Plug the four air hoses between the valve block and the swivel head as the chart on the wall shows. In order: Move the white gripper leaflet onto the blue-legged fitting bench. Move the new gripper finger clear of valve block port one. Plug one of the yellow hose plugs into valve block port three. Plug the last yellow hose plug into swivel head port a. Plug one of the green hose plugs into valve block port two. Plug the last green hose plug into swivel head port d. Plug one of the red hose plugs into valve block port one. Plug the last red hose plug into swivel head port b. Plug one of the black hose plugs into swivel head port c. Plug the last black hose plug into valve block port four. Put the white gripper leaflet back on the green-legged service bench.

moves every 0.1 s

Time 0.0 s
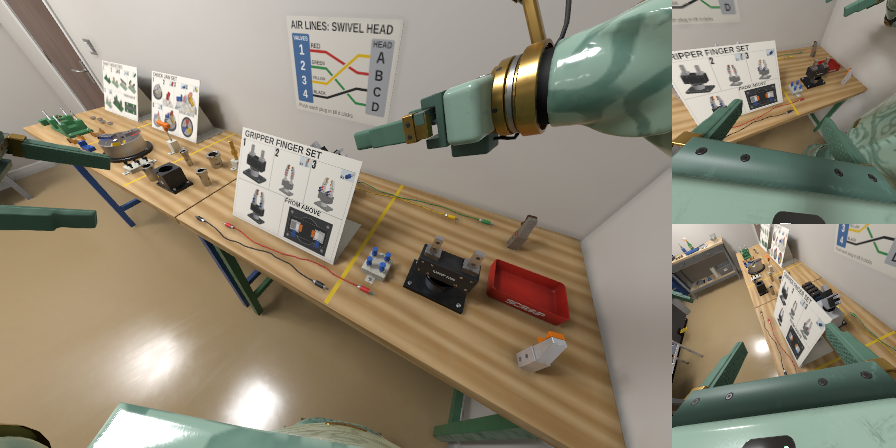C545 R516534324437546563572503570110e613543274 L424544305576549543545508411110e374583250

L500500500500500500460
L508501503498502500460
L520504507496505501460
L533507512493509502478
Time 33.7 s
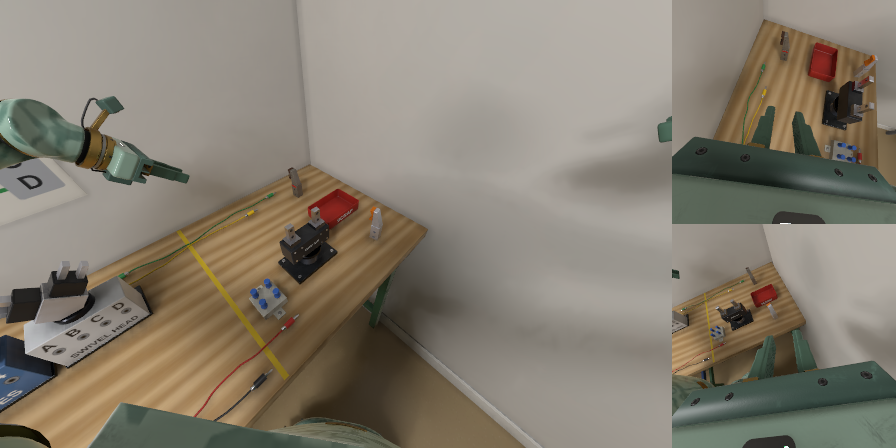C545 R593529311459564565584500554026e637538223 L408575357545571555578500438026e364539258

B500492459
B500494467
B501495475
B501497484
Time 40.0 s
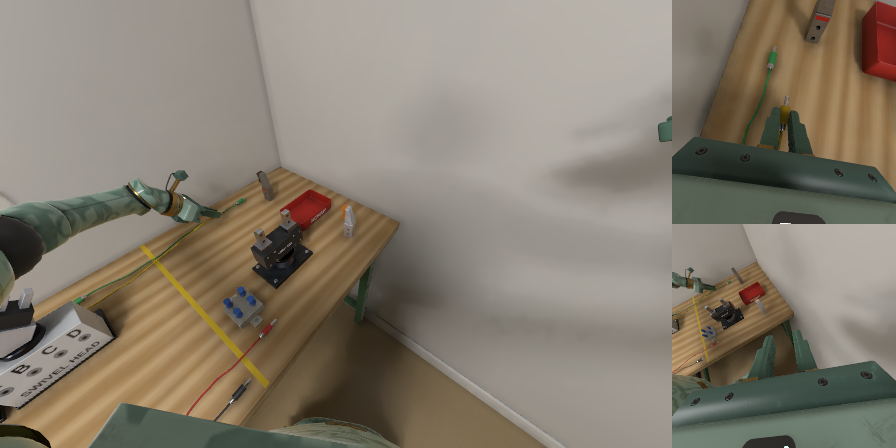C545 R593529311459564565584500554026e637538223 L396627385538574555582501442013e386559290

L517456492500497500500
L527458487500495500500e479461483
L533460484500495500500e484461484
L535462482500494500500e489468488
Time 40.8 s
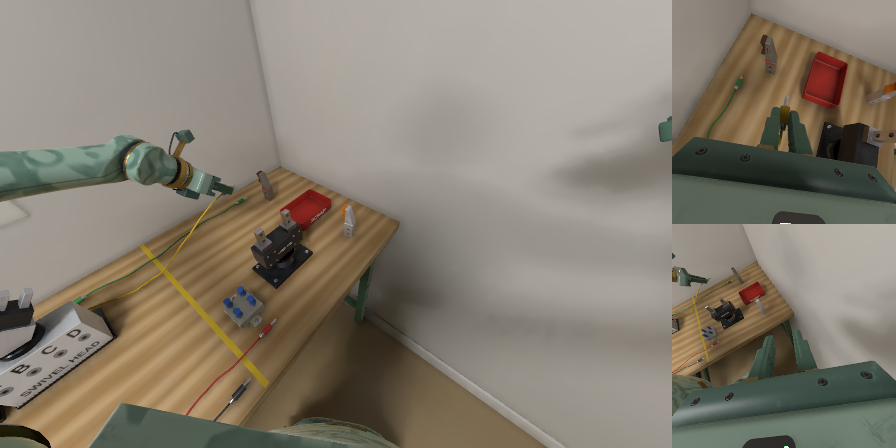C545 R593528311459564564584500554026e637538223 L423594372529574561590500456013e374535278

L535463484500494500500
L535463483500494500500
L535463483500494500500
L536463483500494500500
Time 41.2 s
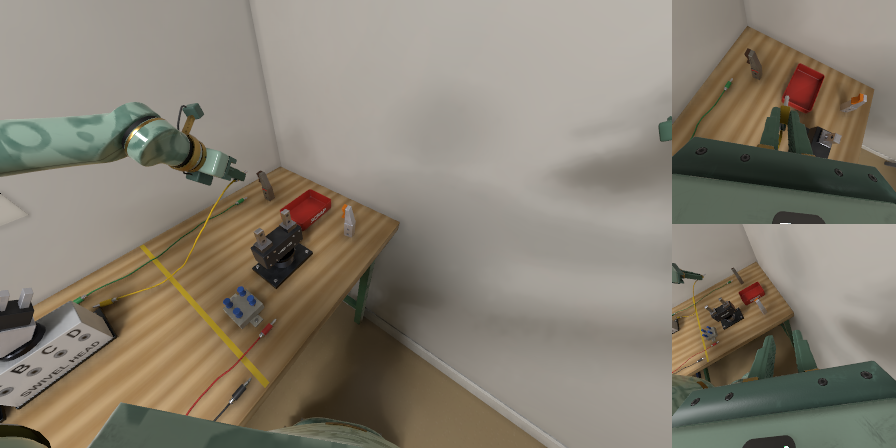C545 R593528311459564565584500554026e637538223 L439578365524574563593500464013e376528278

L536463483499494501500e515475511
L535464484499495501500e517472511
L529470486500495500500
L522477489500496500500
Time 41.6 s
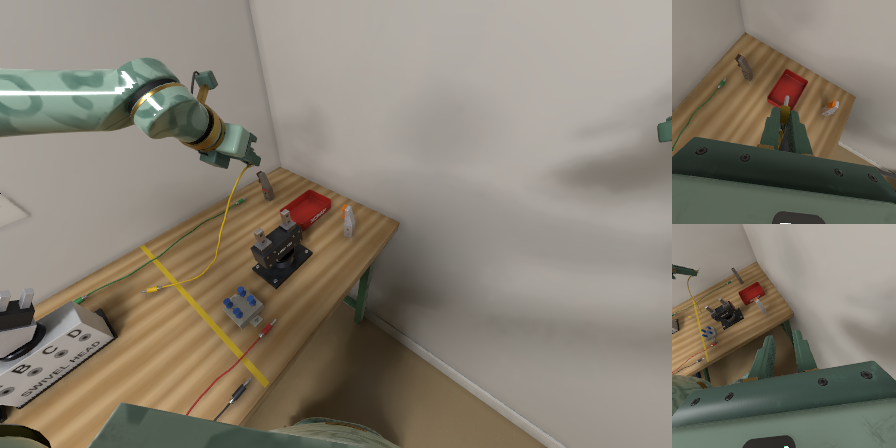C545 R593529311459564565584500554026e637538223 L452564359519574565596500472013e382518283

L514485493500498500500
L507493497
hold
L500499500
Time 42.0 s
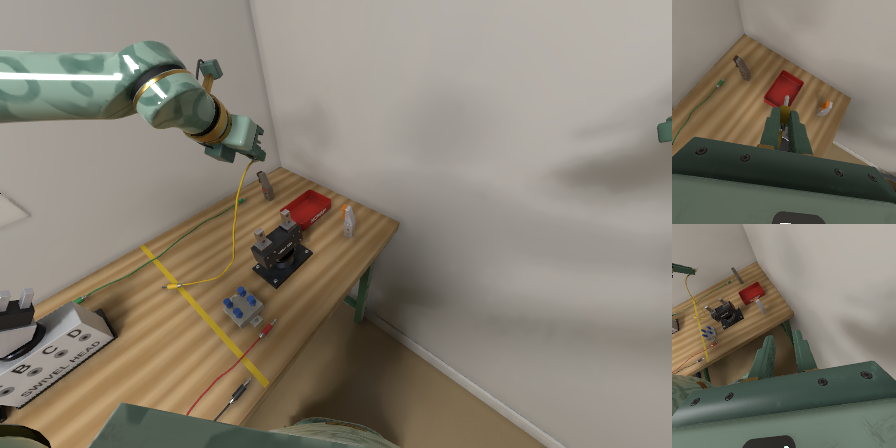C545 R593529311459564565584500554026e637538223 L455561357518574565596500473013e385515284

hold
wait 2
B499500502
B498498508
B495496518
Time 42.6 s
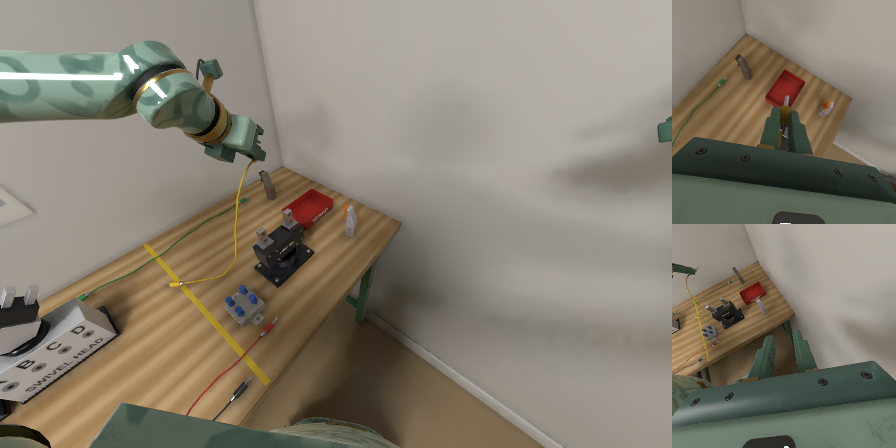C545 R593529311459564565584500554026e637538222 L455561357518574565596500473013e385515285

B493495528
B490493537
B488491546
B486489554
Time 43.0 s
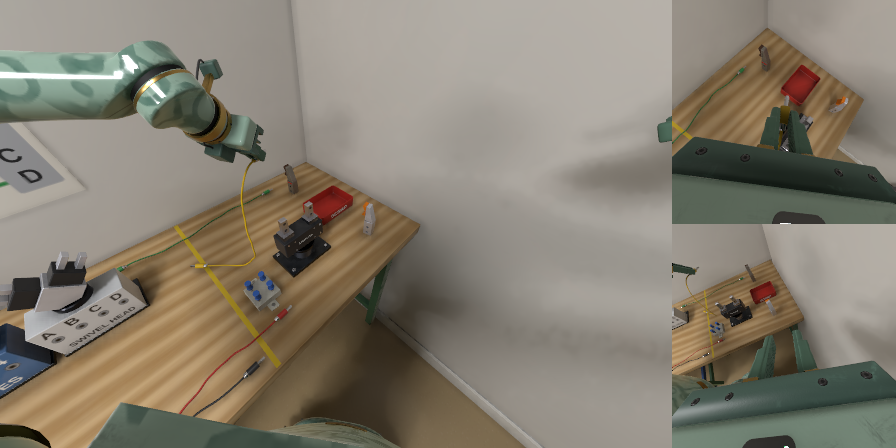C545 R593529311459564564584500554026e637538223 L455561357518574565596500473013e385515284

B484488561
B483487567
B482485572
B480484577
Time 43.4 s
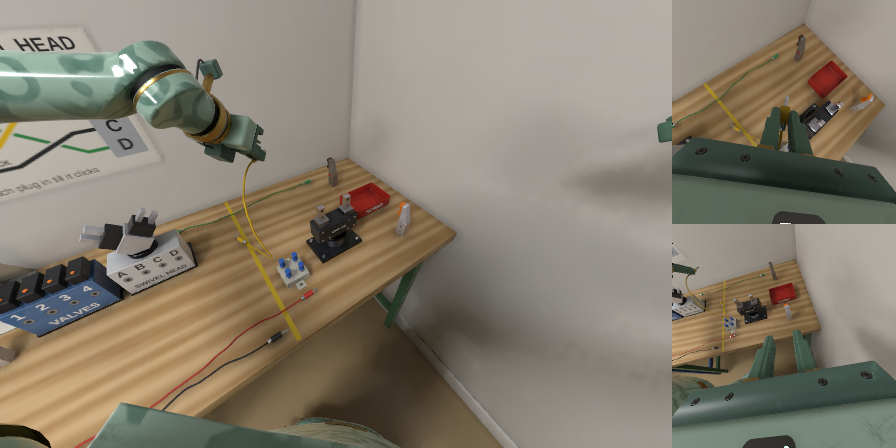C545 R593529311459565564584500554026e637538220 L455561357518574565596500473013e386515288

B479484580
B479483581
B479483582
B479483582
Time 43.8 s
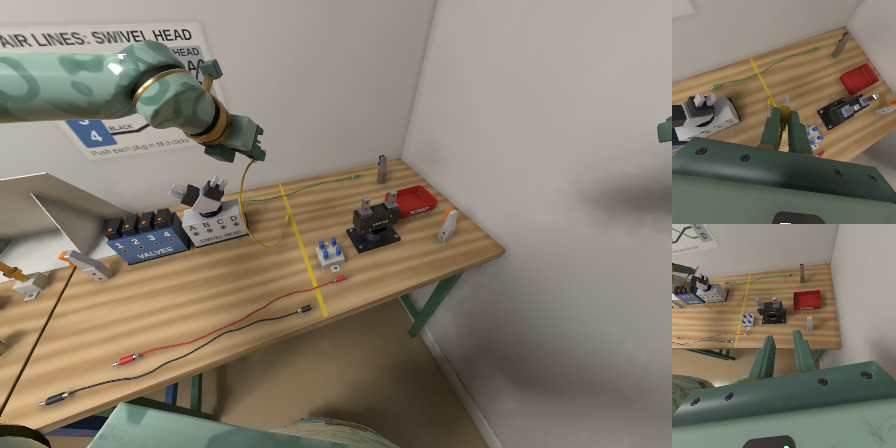C545 R593529311459564564584500554026e636538220 L455561357518574565596500473013e386515289

B480484580
B481485576
B482485572
B482486567
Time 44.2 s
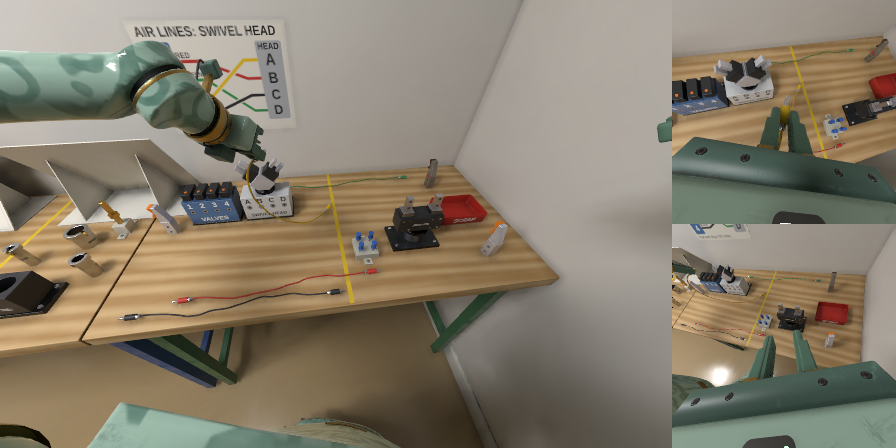C545 R593529311459565564584500554026e637538220 L455561357518574565596500473013e386515288

B484488561
L500499499 B486489554
B488491546
B490493537
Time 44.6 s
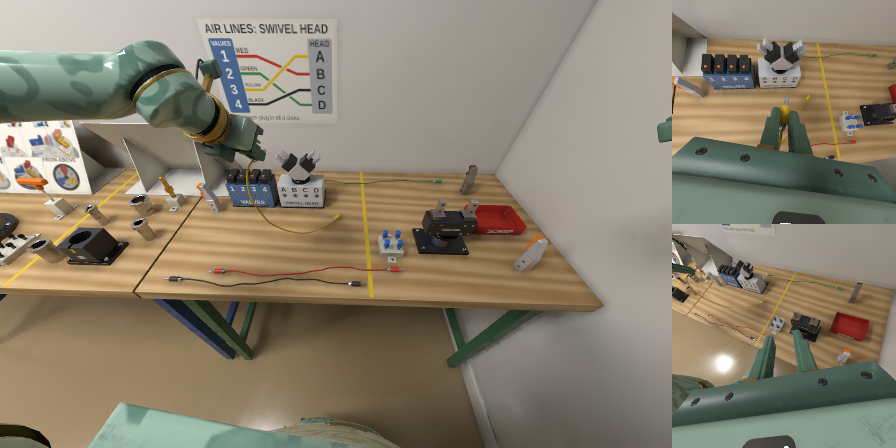C545 R593529311459564565584500554026e637538222 L455561357518574565596500473013e385515286

B493495528
B495496518
B498498508
hold
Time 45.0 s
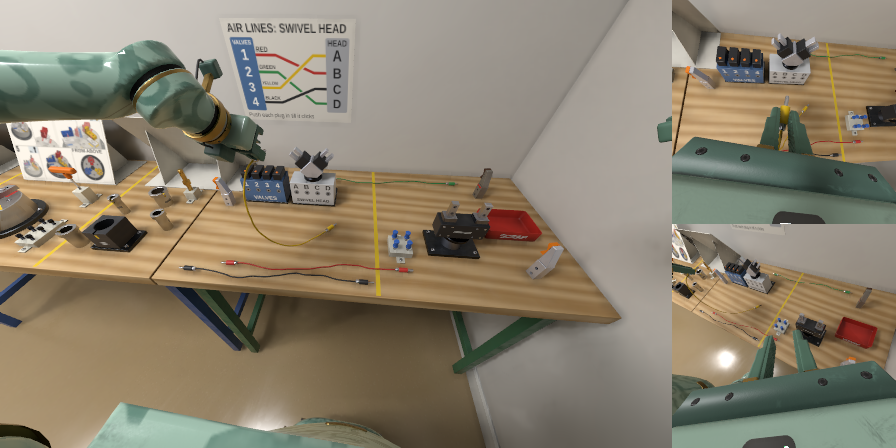C545 R593529311459564565584500554026e637538223 L455561357518574565596500473013e384515284

hold
hold
hold
hold
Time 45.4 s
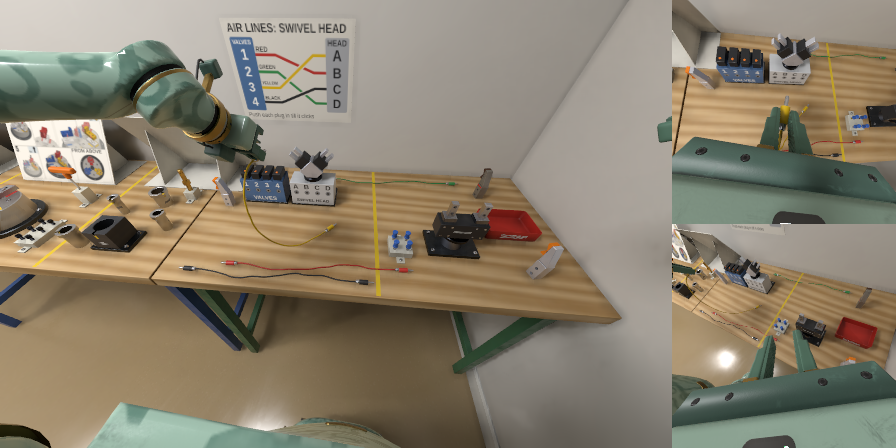C545 R593529311459564565584500554026e637538223 L455561357518574565596500473013e385515284

hold
hold
hold
L496510506500499500500
L491522514500498500500
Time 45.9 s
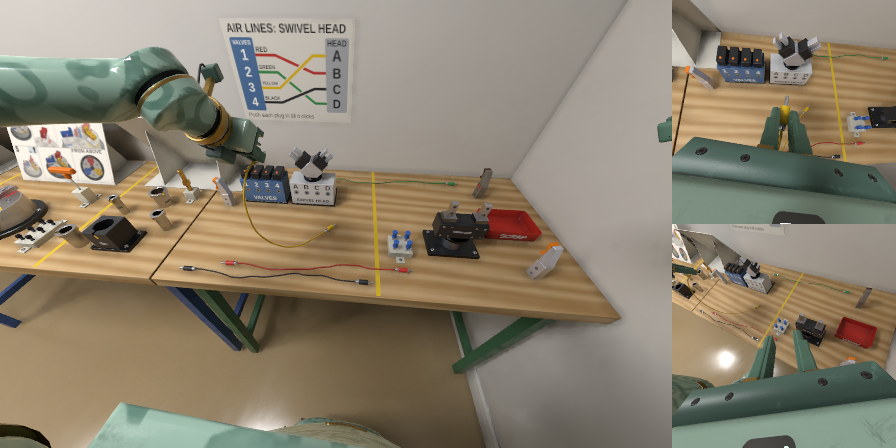C545 R593529311459564565584500554026e637538223 L454564359517574565597500474013e384516285

L486533522500497500500
L483538526500496500500
L483541528500496500500
L483542527501496500500e506519512
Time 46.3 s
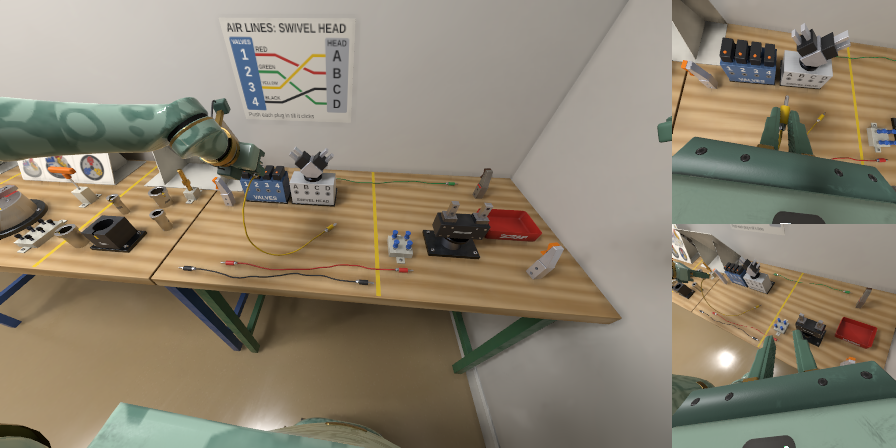C545 R593529311459564565584500553026e637538223 L447581371514575565598500479013e386524289

L483543525501496499500e506519511
L483544522500495499500e507519512
L482546520500495500500
L482547519500495500500
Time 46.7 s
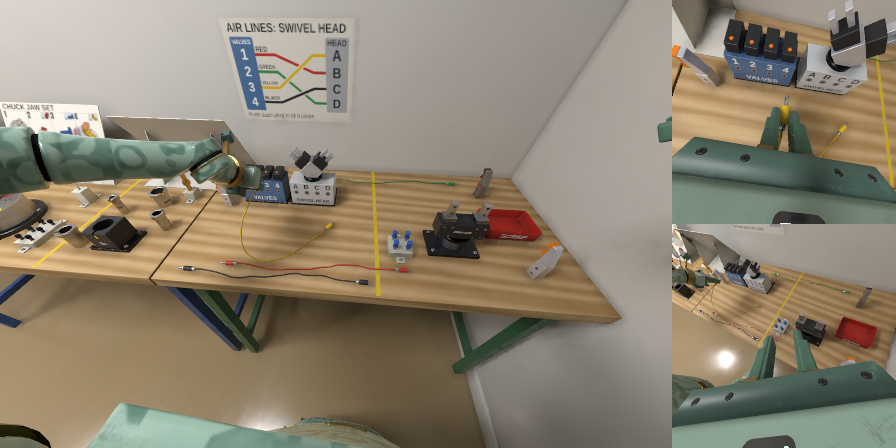C545 R593529311459564565584500553026e637538223 L440598379510575566599500486013e389532294

L484546519500496500500
L488543521500496500500
L495536527
L500527530e527518517
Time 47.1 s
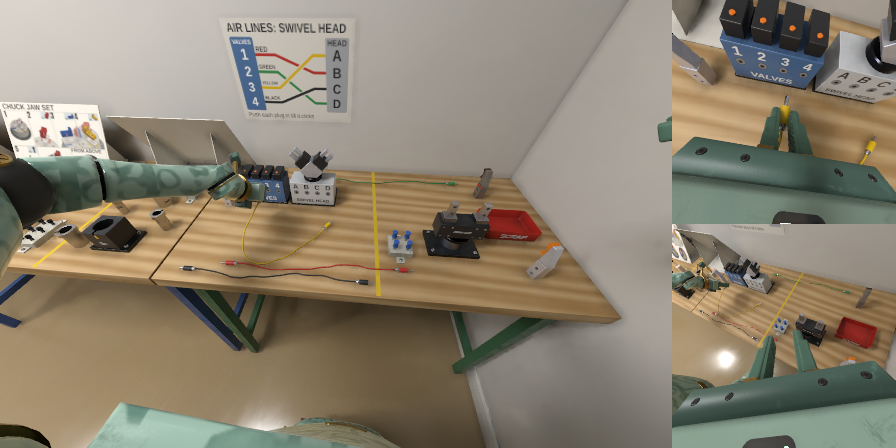C545 R593529311459564565585500553026e637538223 L435618391506575566600500491013e396543299

L503514524e523510513
L502504516
L501499508
L500499503
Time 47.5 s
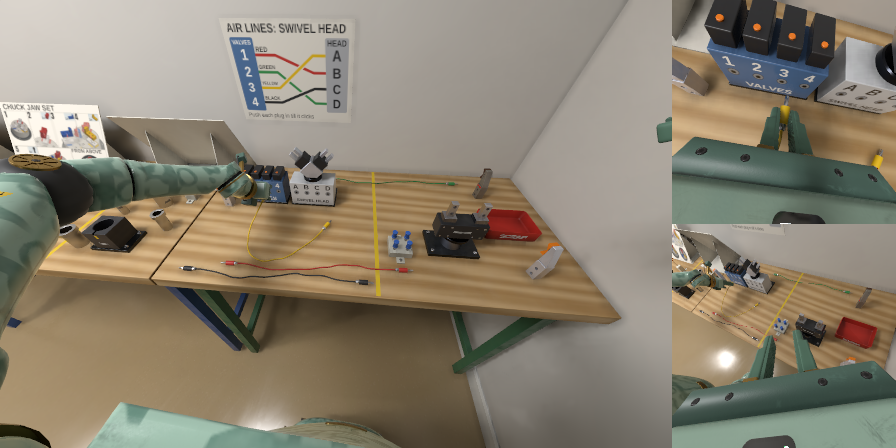C545 R593529311459564565584500554026e637538223 L435620397506575566600500491013e403547304

hold
hold
hold
L500499500
hold
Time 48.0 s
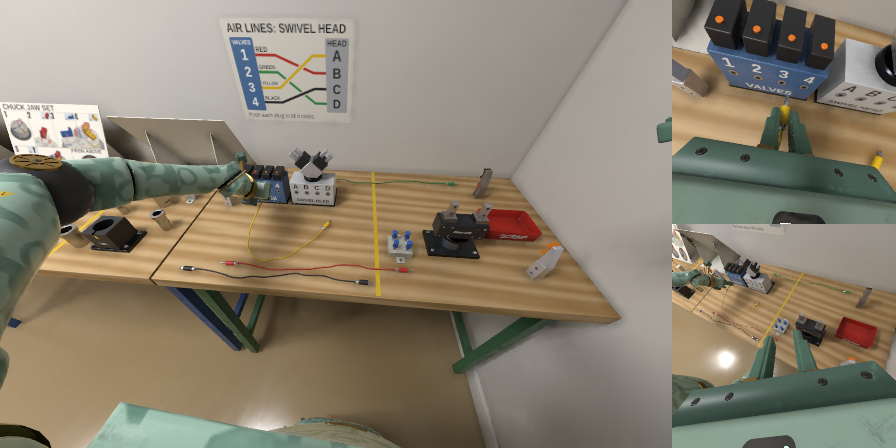C545 R593529311459564565584500554026e637538223 L435620397506575566600500491013e403547304

hold
hold
L496501502500499500500
L492503505500498500500
L495507508
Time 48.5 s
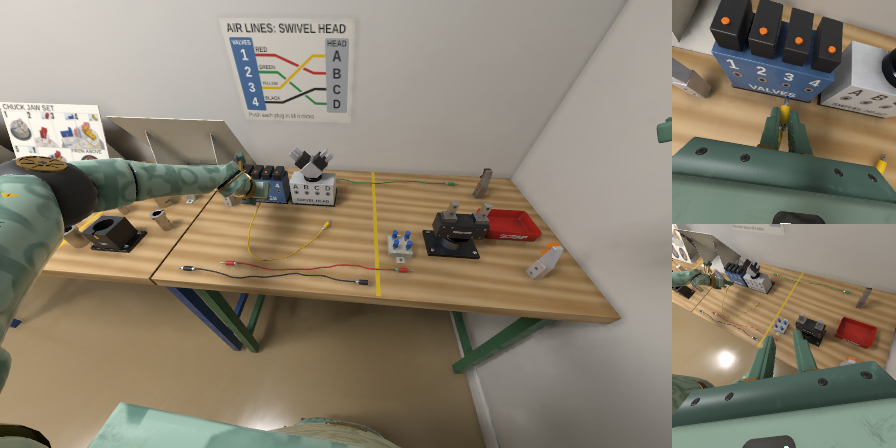C545 R593529311459564565584500554026e637538223 L434621398505575566600500492013e403547304

L499509510
L500507509
L500503507
L500501506
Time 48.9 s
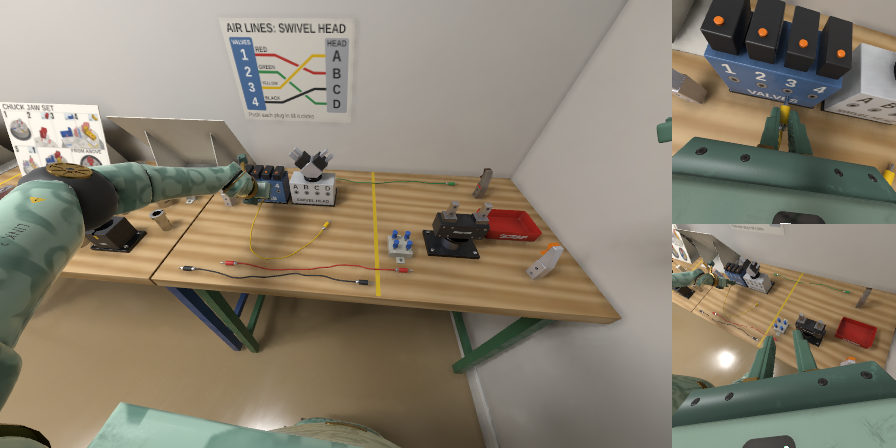C545 R593529311459564565584500554026e637538223 L433624403505575566600500492013e408551306

L501499506
L501499506
L500499506
L501500506
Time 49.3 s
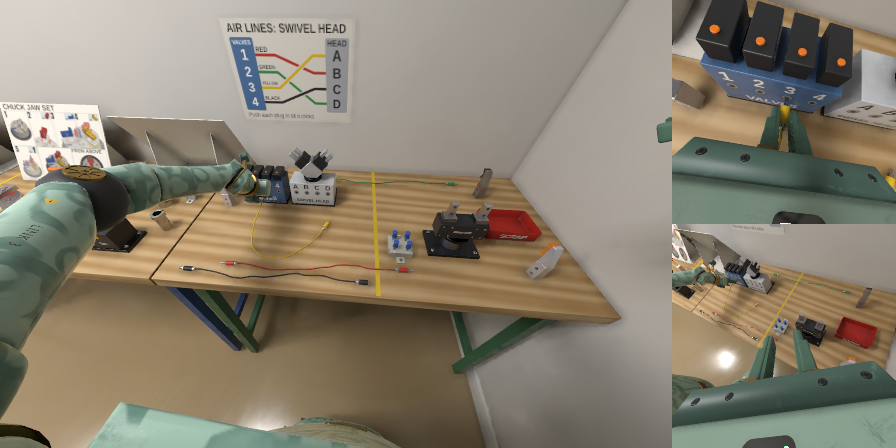C545 R593529311459564565584500554026e637538223 L434624405505575566600500493013e411552307

L501499507
L501499506
L501499504
hold
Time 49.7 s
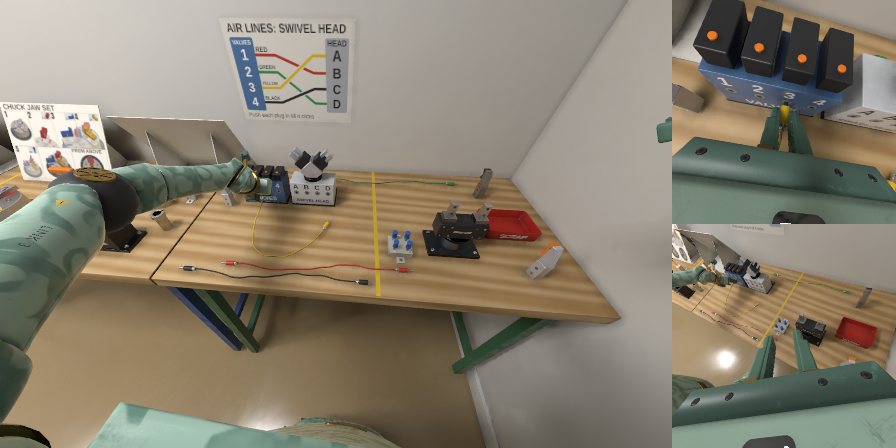C545 R593529311459564565584500554026e637538223 L434624407505575566600500493013e413553307

hold
L501499504500500496500
L501500508499500492500
L501500511500500492500
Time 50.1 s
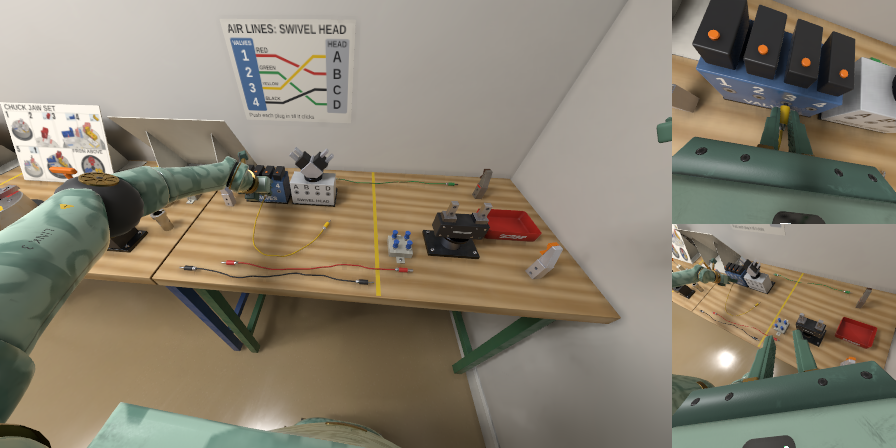C545 R593529311459564565584500554026e637538224 L434624408511576564599493492013e414556308

L501501514501500494500
L501501513503499503500
L501501510503499510500
L500500507503500509500
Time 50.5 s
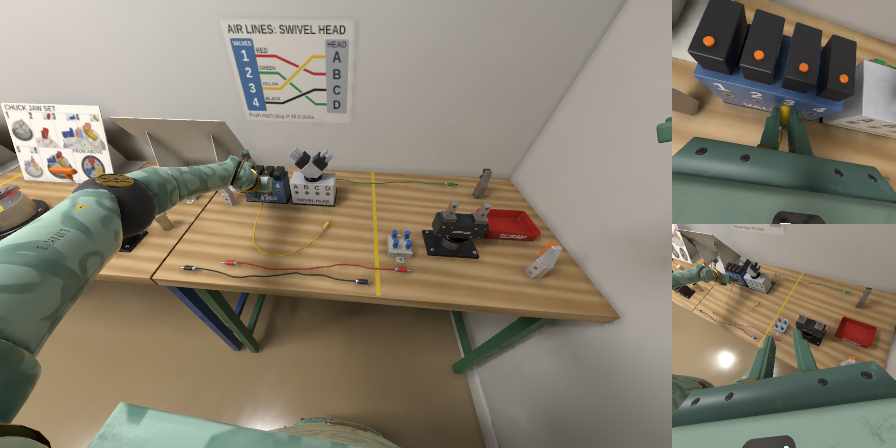C545 R593529311459564565584500553026e637538224 L434624410505576564600499494013e417557309

hold
hold
hold
hold
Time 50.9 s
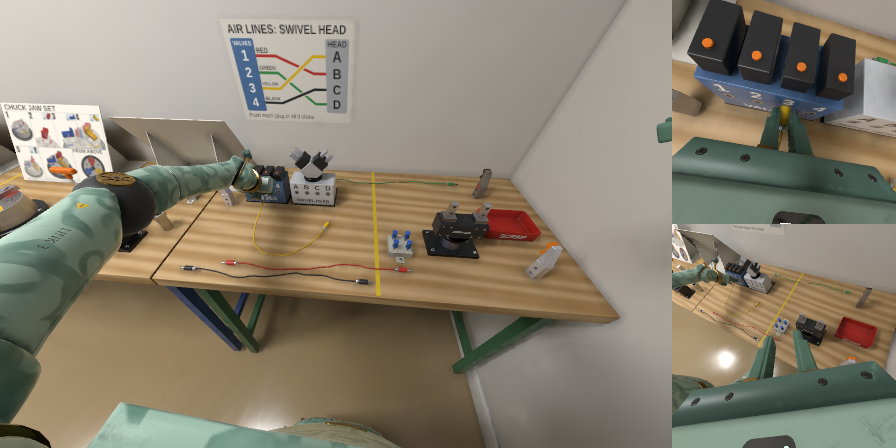C545 R593529311459564565584500554026e637538224 L434624410505576565600500493013e418556309

L500499505
L500499502
L500498500
L500498499
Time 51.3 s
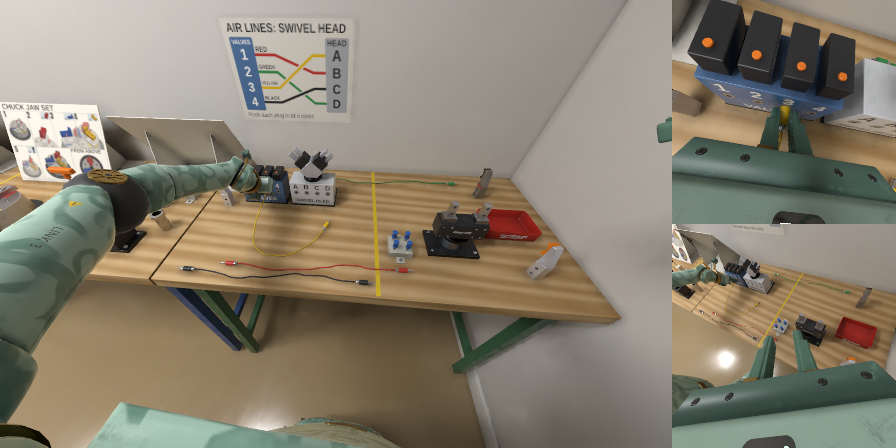C545 R593529311459565564584500554026e637538223 L434624408504575565600500493013e416555308

hold
L500498499
hold
hold
L500498500
